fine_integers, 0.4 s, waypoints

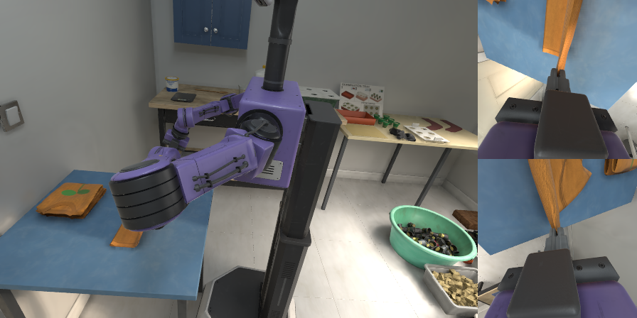R 445 -126 949, 38 5 -92, 91 13 38, 3. L 394 216 948, 37 5 -93, -92 -14 -38, 4. Base. Camera 59 788 1507, 8 -87 -49, -99 -14 9
44528,-12559,94948,18673,21514,4254,347,39447,21616,94754,-21406,18453,-3640,378,0,0,0

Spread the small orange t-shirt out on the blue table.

41420,-13092,91949,18840,21677,4001,0,36346,21117,91794,-21568,18578,-3511,0,0,0,1
